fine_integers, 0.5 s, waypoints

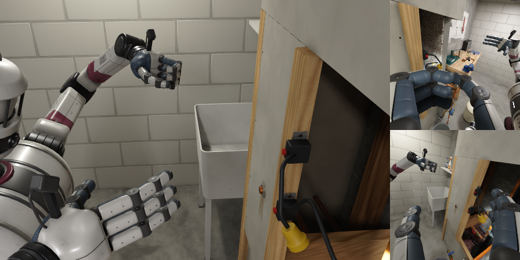R 343 -177 1509, 49 87 -7, 85 -45 26, 126, tips 0 -75 145, 23 74 147, 0 74 147, -23 74 147. L 402 238 1504, 46 -88 -14, -88 -47 9, 0, tips 0 1 144, 23 -11 109, 0 -12 109, -23 -11 109. Camera 421 -567 1837, 6 86 -51, 100 -7 0
34314,-17670,150941,-15580,-12138,-16954,12610,0,-7529,14510,2303,7361,14675,0,7361,14675,-2303,7361,14675,40219,23836,150432,16983,-9338,14051,0,0,81,14405,2303,-1096,10864,0,-1247,10910,-2303,-1096,10864

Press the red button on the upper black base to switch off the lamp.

34339,-17692,150933,-15577,-12135,-16951,12610,0,-7528,14510,2303,7360,14675,0,7360,14675,-2303,7360,14675,46861,18372,147432,20564,-7289,14587,0,0,27,14502,2303,-1132,10889,0,-1207,10843,-2303,-1132,10889
